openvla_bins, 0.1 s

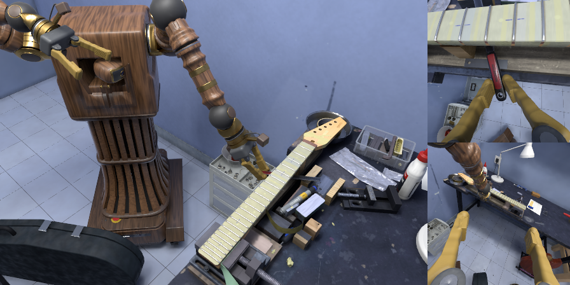R -302 -197 829, 84 55 0, -37 57 -73, 100. L 140 85 961, 56 74 37, -36 62 -70, 15. Camera 731, 1 -75 -67

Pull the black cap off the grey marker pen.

128 128 128 128 128 128 255 129 129 129 128 126 131 74
